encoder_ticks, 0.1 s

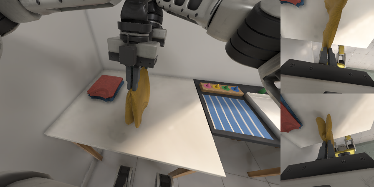R joints 107 -7 -93 40 -56 109 -119, 461 53 259, -35 9 -93, -15 -99 -4, 5. L joints 116 27 -91 107 123 -98 73, 329 73 258, -15 6 -99, -14 -99 -3, 5. Torso joints 303. Base. Camera 120 14 439, 70 12 -70, 17 -99 0
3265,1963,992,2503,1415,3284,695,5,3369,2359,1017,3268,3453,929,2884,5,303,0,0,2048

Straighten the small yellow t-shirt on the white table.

3265,1982,994,2525,1424,3269,751,0,3361,2369,1026,3267,3449,910,2827,0,303,0,0,2048
